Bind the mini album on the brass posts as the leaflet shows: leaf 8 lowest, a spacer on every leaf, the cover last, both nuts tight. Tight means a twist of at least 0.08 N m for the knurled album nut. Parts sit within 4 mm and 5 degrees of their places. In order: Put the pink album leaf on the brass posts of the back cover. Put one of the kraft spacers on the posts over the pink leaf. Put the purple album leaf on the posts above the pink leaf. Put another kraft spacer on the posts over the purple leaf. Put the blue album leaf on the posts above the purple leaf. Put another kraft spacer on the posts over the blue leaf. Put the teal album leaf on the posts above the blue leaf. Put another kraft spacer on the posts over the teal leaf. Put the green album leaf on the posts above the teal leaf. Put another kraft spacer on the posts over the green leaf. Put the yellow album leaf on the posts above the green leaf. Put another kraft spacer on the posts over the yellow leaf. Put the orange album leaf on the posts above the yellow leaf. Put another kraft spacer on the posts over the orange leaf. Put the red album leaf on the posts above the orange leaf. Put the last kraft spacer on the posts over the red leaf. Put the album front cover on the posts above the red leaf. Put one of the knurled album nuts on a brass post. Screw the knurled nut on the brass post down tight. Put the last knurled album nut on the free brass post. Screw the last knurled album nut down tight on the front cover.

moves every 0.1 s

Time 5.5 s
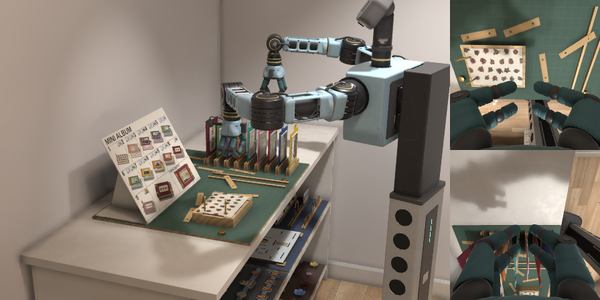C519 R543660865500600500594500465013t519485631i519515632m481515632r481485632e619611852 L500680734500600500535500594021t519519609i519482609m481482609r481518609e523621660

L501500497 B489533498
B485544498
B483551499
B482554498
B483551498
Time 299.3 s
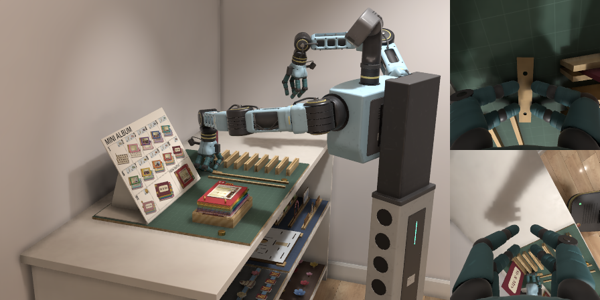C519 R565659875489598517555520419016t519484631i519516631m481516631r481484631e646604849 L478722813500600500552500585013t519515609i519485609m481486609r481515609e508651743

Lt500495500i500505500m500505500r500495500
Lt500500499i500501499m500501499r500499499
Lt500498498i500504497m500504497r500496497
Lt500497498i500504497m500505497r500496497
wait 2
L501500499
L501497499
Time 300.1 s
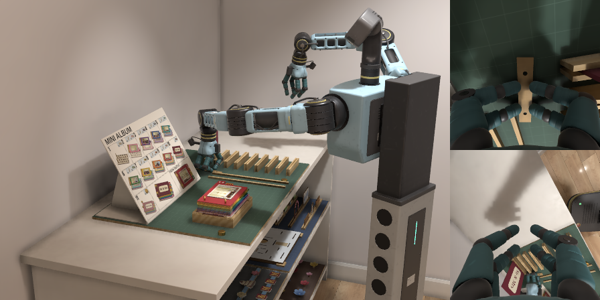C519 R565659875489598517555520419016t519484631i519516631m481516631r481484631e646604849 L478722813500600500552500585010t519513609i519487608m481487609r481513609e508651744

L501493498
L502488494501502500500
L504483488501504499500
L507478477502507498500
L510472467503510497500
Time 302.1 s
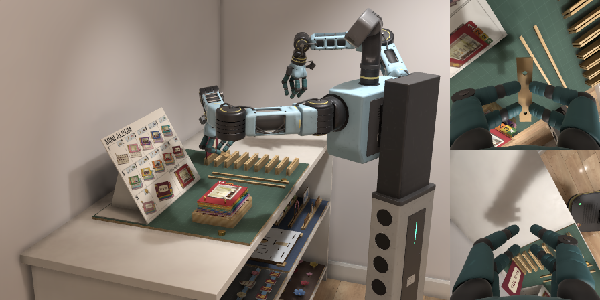C519 R564659874489598517556520419016t519484631i519516631m481516631r481484631e646604849 L489690774514599510581483556009t519513609i519487609m481488609r481513609e499638694

B501500519
B502500533
B503500545
B503500556
B504500565
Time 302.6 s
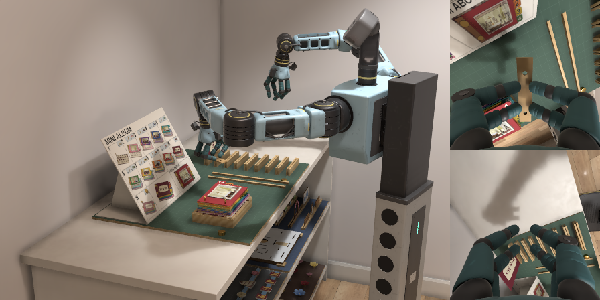C519 R542659865486598515567520429016t519484631i519516631m481516631r481484631e630604852 L484690754513599512571483568009t519512609i519487609m481488609r481513609e505638680

B504501571
B504501575
B504500576
B505500574
B504500570
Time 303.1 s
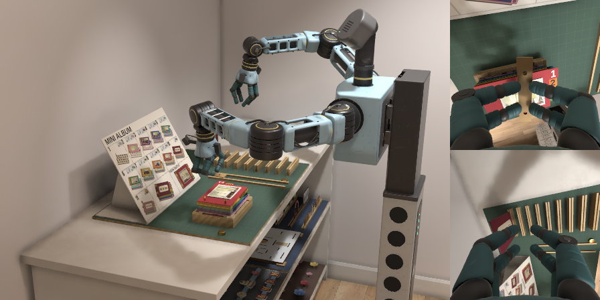C519 R509658840483598511584520450016t519484631i519516631m481516631r481484631e597604852 L482690717509599515550483585009t519512609i519487609m481488609r481513609e523638651

B504500563
B503500554
B503501543
B502501530
B501500516
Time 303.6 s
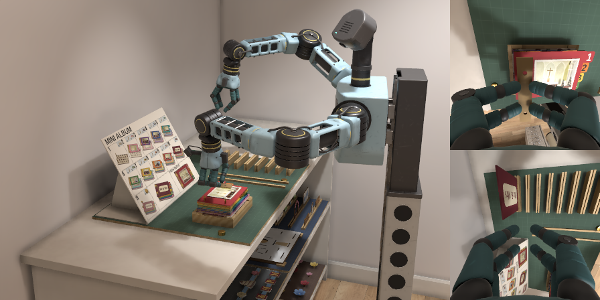C519 R492658820481598508591520465016t519484631i519516631m481516631r481484631e575604846 L486690696506598516535483592009t519512609i519487609m481488609r481513609e539638636

hold
hold
hold
hold
hold
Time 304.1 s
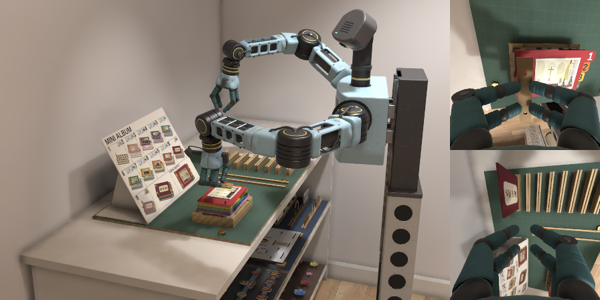C519 R492659821481598507591520465016t519484631i519516631m481516631r481484631e574604846 L486690696506599516535483592009t519512609i519487609m481488609r481513609e540638635

R496501511 L501489500
R491503523 L501482500
R485506538 L500498501
R481508546 L499523501
R480509549 L499535501
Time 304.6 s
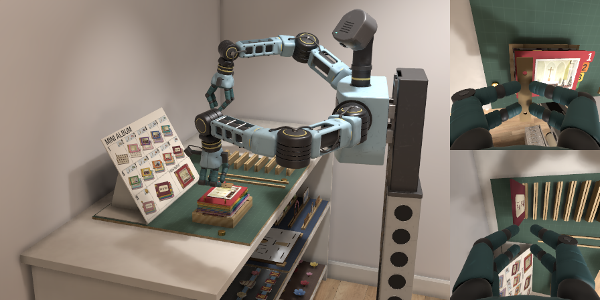C519 R487661833482598507592520465016t519484631i519516631m481516631r481484631e572607847 L486691696506599516535483592009t519513609i519487609m481488609r481513609e540639635

R481510545 L500530500
R487512532 L501517500
R494515518 L502507500
R498512507
hold
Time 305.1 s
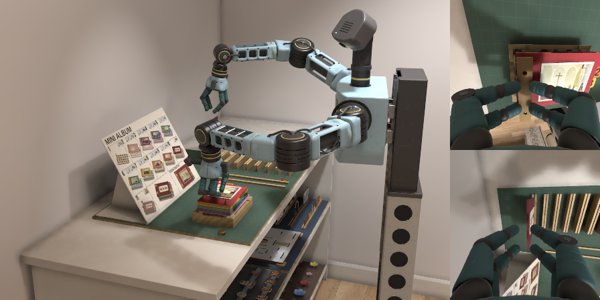C519 R482666844481598507591520465016t519484631i519516631m481516631r481484631e569612847 L486698696506599516535483592009t519512609i519487609m481488609r481513609e540641636

hold
R501500500500500500500
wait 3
L501501500500501500500
L501503500
L501505500
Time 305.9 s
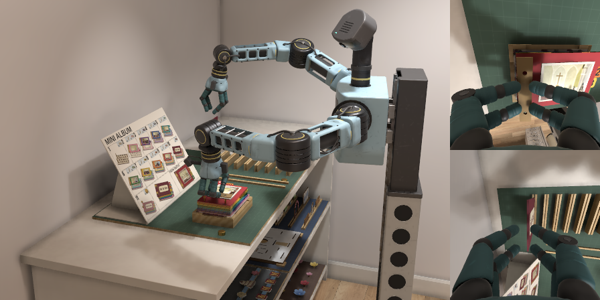C519 R482666844482598507591520465016t519484631i519516631m481516631r481484631e569612847 L486698696506599516536483592009t519512609i519487609m481488609r481513609e539641636

L501506500500501500500
L501506500
L500506501
L501504501
L502503500
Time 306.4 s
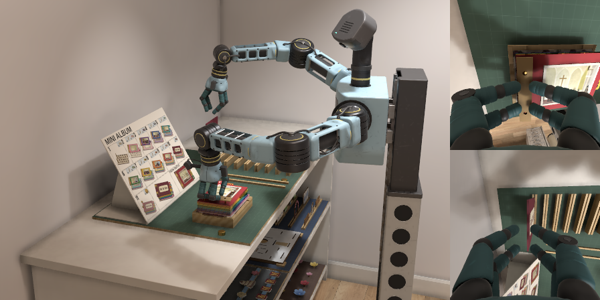C519 R482666844482598507591520465016t519484631i519516631m481516631r481484631e569612847 L486701696507598516537483591009t519512609i519487609m481488609r481513609e539642636

L503503500
L502503499
L500503499
L499503499
hold
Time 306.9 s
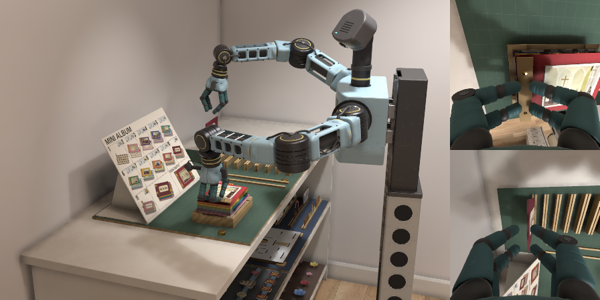C519 R482666844481598507591520465016t519484631i519516631m481516631r481484631e569612847 L486702696507599516537483591009t519513609i519487609m481488609r481513609e539642636

L502502499
L502502499
L501502500
hold
L502501501
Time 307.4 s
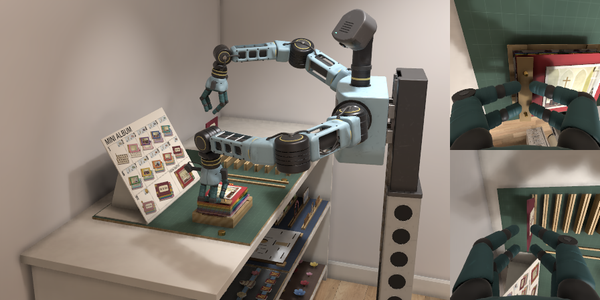C519 R482666844482598507591520465016t519484631i519516631m481516631r481484631e569612847 L486703696507599516537483591009t519513609i519487609m481488609r481513609e539642636

L502501500
L502502500
L501501500
R502499500
Lt500497497i500503499m500505496r500496498
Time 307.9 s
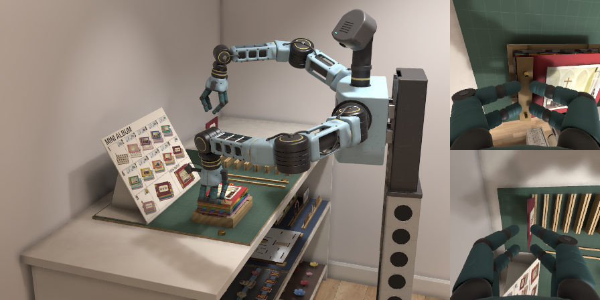C519 R482666844482598507591520465016t519484631i519516631m481516631r481484631e569612847 L486704696507598516537483591009t519513609i519487609m481488609r481513609e539643636

hold
hold
hold
hold
R501501500 L501500500499500500500
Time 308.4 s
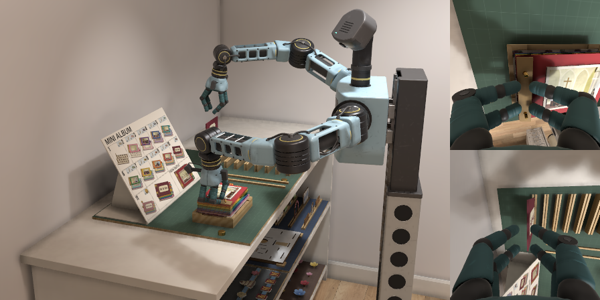C519 R482666844482598507591520465016t519484631i519516631m481516631r481484631e569612847 L486704696507599516537483591009t519513608i519487609m481488609r481513609e539643636

R500510500 L501500500496500501500
R499519501 L501501500493500502500
R499525501 L501502500491500503500
R500526501 L501502500490500504500
R501523500 L501502500491500504500
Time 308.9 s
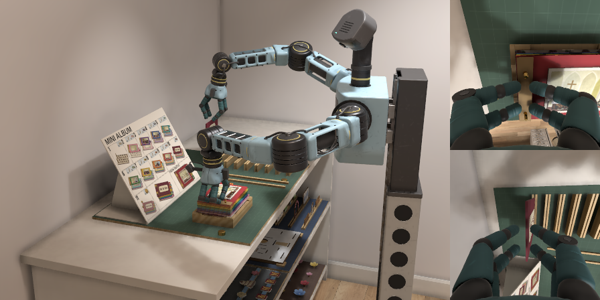C519 R481675844482598507592520465016t519484631i519516631m481516631r481484631e568615848 L486704696503600505537494593009t519513608i519487609m481488609r481513609e538642638

R502518500 L501501500492500503500
R502511500 L501501500
hold
hold
Rt500505500i500494500m500496500r500504500 Lt500498499m500504497r500497498
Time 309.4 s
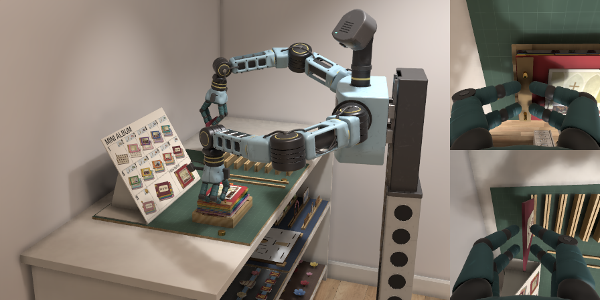C519 R481679844482598507591520465016t519484631i519516631m481516631r481484631e568617848 L486704696501600499537500593009t519513608i519487609m481488609r481513609e536642639

Lt500499500i500501500m500501499r500499500
Rt500505500m500496500r500504500 L501501500500500500500t500501500i500499500m500499500r500501500
Rt500505500i500494500m500495500r500504500 Lt500504500i500496500m500497500r500504500
Rt500505500i500494500r500504500 Lt500505500i500495500m500495500r500505500
Rt500505500i500494500m500495500r500504500
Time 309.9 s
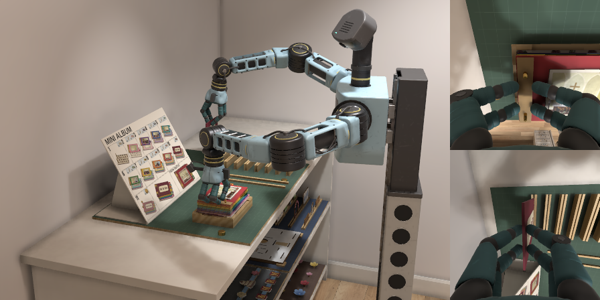C519 R481679844482598507591520465001t519491632i519509632m481510631r481490631e568617848 L486705696501600499537500593017t519517608i519484609m481484609r481516609e536642639

Rt500500499i500500499m500495500r500504500
Rt500500499i500500499m500495500r500499500 Lr500502501
Rt500512494i500482491m500486493r500514493 Lr500502501
Rt500522489i500468481m500473483r500528483
Rt500529482i500461470m500464471r500538471 Lr500502501
Rm500465472r500537472
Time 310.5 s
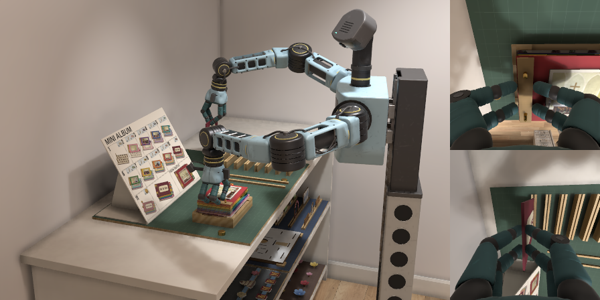C519 R481679844482598507592520465000t519492631i519506631m481506630r481492630e568617848 L486705696501600500537500593019t519518608i519482609m481482609r481518609e536642639

Rm500466473r500536473 Lr500502501
hold
Rt500527483 L501498500
L501490500
L501478500
L501465500i500499500m500499500r500499500
Re498501499 L501456500e499485501
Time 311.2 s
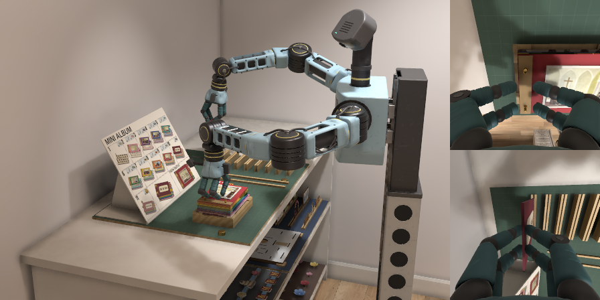C519 R481679844482598507592519465000t519492631i519506631m481506630r481492630e568617848 L486699696501600500537500593020t519518608i519482609m481482609r481520609e537641639

L501454500e499485501
L501456500500499500500t500501501e498484503
Re498498497 L501465500e498489502
L501474500
L501485500500500500500
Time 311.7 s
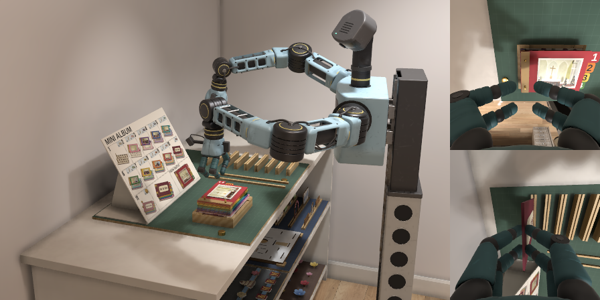C519 R481679844482598507592520465000t519492631i519506631m481506630r481492630e568616848 L486682696500600500536500593021t519519609i519481609m481482609r481519609e537635639

L501493500
hold
hold
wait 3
R500499500
hold
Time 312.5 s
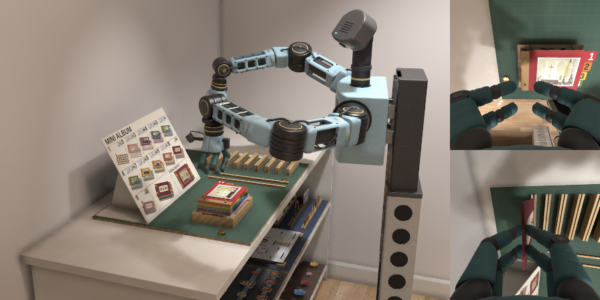C519 R481679844482598507592519465000t519492631i519506631m481506630r481492630e568616848 L486680696500600500536500593021t519519609i519481609m481482609r481519609e536634639

hold
hold
hold
R500495500498501494500
R499489501496501489500
R498482500494500486500
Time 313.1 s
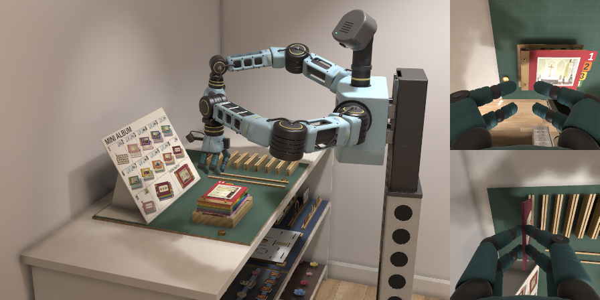C519 R481677844490599504593511464000t519493631i519506631m481506630r481492630e564617845 L486680696500600500536500593021t519519609i519481609m481482609r481519609e536634639

R499476498494500487500
R503470493495501491500
R508467485496502495500
R516470470495504496500
R522476457493506496500
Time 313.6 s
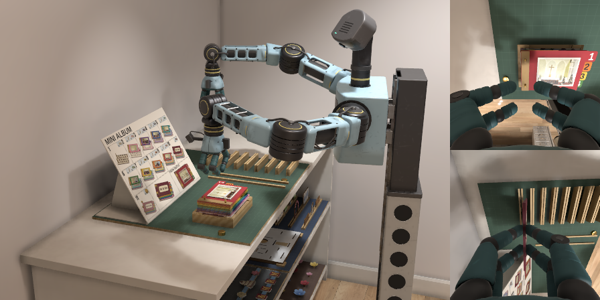C519 R483665838501600496592498461000t519493630i519506631m481506630r481493630e559616838 L486680696500600500536500593021t519519609i519481609m481482609r481519609e536634639

R525482446491509495500
R524486441488511494500t500526484m500465472
R519491441486513493500
R515495443484514493500
R510499448483515492500e496503497
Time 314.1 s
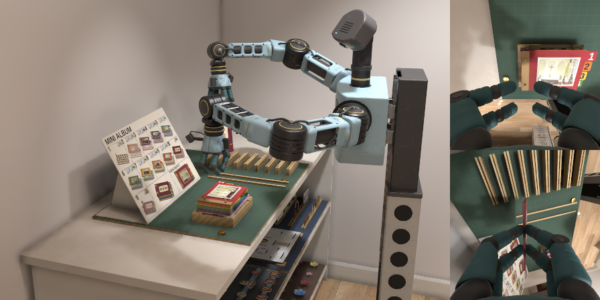C519 R491660813507597478583482448000t519493630i519506631m481506630r481493630e563612840 L486680696500600500536500593021t519519609i519481609m481482609r481519609e536634639

R506502452482515492500e494506497
R503504455482515492500e493509497
R502505457482515492500e494512499
R501506458482515493500e495512500
R501506458482515493500
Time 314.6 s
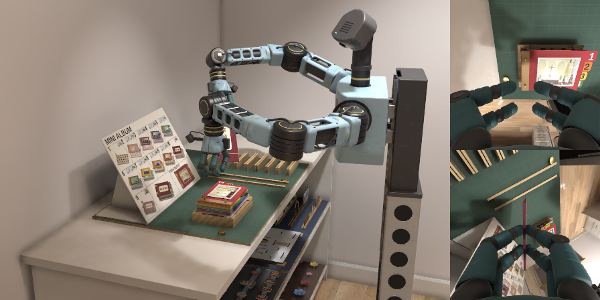C519 R491662794510588453567459438000t519493630i519506631m481506630r481493630e561614839 L486681696500600500536500593021t519519609i519481609m481482609r481519609e536634639

R501506458482516493500
R502506458482516492500
R502507459482516492500
R502508459482515492500
R503509460482516493500
